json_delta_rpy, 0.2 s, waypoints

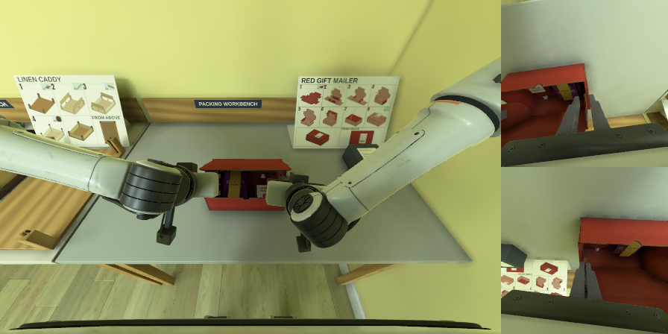R 457 -100 130, 78 0 -63, 7 99 8, 2. L 435 130 136, 60 0 -80, -1 100 -1, 24. Base. Head 0 48. Camera 149 0 527, 67 0 -74, 0 -100 0

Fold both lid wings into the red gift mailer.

{"right": {"position": {"x": 0.4, "y": -0.3, "z": -0.1}, "rotation": {"roll": 0.1, "pitch": -0.1, "yaw": -0.2}, "grip": 0.00}, "left": {"position": {"x": -13.5, "y": 4.0, "z": 5.0}, "rotation": {"roll": 0.5, "pitch": 8.5, "yaw": -0.5}}, "base": {"forward": -0.1, "left": -0.1, "turn_left": 0.0}, "head": {"pan": -0.1, "tilt": 0.0}}
